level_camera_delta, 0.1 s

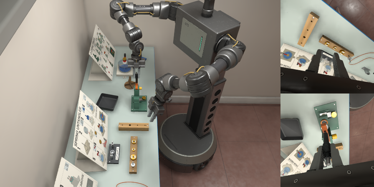R -18 1143 1309, 1 96 -26, 100 -1 -1, 18. L 69 1191 991, -32 94 -11, 34 0 -94, 30. Base. Camera 1404, 0 71 71, 100 -1 0

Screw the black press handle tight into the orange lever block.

R500498501500500500482 L500500500 B500500500
